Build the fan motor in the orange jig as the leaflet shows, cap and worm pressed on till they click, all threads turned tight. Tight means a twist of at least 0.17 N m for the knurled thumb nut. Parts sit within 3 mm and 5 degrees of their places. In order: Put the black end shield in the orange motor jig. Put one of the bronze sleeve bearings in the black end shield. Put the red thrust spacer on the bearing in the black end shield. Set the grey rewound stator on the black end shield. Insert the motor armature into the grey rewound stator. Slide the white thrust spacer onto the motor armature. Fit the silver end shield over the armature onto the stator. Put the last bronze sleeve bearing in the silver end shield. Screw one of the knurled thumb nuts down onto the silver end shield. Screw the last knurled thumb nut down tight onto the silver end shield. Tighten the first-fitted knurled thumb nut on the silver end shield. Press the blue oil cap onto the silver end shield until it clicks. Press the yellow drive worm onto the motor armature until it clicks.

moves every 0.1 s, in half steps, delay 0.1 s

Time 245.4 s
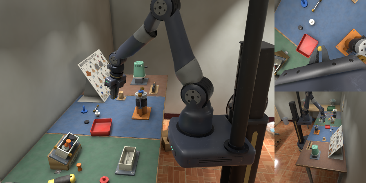C524 R465627528482597516567501574013e526513486

R592474558502518499500
R592474558500518500500
R591474556500518500500
R586476552500514497500
R575480547500512497500
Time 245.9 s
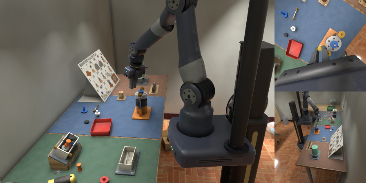C524 R490620543484597518578501562013e541508484

R549494531
R523508515
R506510505
hold
R500500500
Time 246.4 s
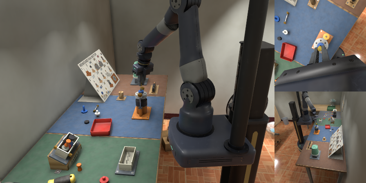C524 R499620549486597519581500559013e545508485

hold
hold
hold
R499500498
hold
R499502498
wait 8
R500500500
R500504500
R500508500
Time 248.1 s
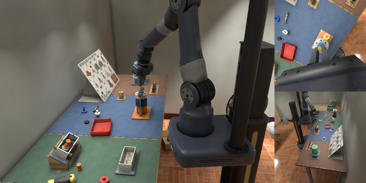C524 R499620549486597519581500559013e544508485

R500510500
R500510500
R502508499
R502508499
R500508500
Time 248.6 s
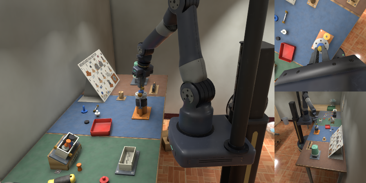C524 R499623549486597519581500559013e543509487

R500510500
R500510500
R500510500
R500510500
R500508500
